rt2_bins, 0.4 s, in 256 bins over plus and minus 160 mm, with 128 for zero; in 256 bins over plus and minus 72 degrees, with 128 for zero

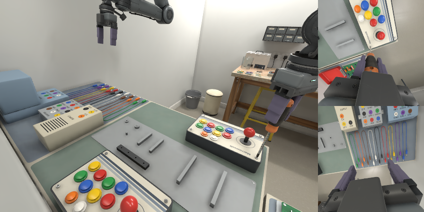R 275 -290 325, 17 0 -99, 0 -100 0, 94. L 301 461 208, -4 -3 -100, -86 51 2, 32. Base. Camera 753 401 400, -71 -52 -48, -60 80 4

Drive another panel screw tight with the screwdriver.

0 128 128 128 128 128 128 0 129 128 128 128 128 216 192 128 128 128
